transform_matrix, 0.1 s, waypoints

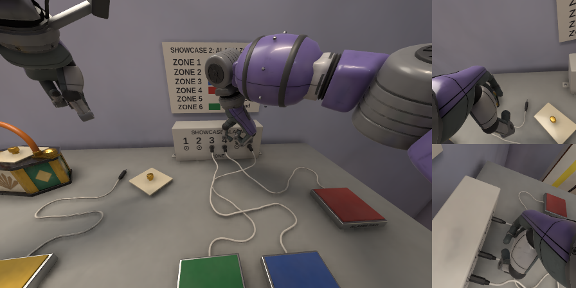R 639 -79 89, 25 33 -91, -12 -92 -37, 3, tips 15 34 105, 18 60 107, 7 44 65, -10 42 58. L 523 235 213, 10 -4 -99, -77 -64 -5, 19, tips 17 -22 106, 17 -70 108, 6 -43 75, -10 -40 66. Base. Head -3 26. Camera 228 -5 294, 89 -5 -45, -5 -100 0
right matrix: 0.962 -0.121 0.245 0.639 -0.200 -0.923 0.329 -0.079 0.187 -0.365 -0.912 0.089; gripper: 0.003; thumb: 0.015 0.034 0.105; index: 0.018 0.060 0.107; middle: 0.007 0.044 0.065; ring: -0.010 0.042 0.058
left matrix: 0.633 -0.767 0.101 0.523 -0.768 -0.639 -0.043 0.235 0.097 -0.050 -0.994 0.213; gripper: 0.019; thumb: 0.017 -0.022 0.106; index: 0.017 -0.070 0.108; middle: 0.006 -0.043 0.075; ring: -0.010 -0.040 0.066
base: 0.000 0.000 0.000
head: -0.052 0.462

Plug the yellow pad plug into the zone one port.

right matrix: 0.972 -0.086 0.221 0.612 -0.158 -0.929 0.335 -0.102 0.176 -0.361 -0.916 0.117; gripper: 0.024; thumb: 0.015 0.019 0.107; index: 0.016 0.076 0.107; middle: 0.007 0.044 0.071; ring: -0.010 0.041 0.063
left matrix: 0.699 -0.705 0.119 0.534 -0.705 -0.707 -0.044 0.241 0.115 -0.053 -0.992 0.185; gripper: 0.012; thumb: 0.017 -0.027 0.106; index: 0.017 -0.066 0.108; ring: -0.010 -0.041 0.066
head: -0.040 0.462
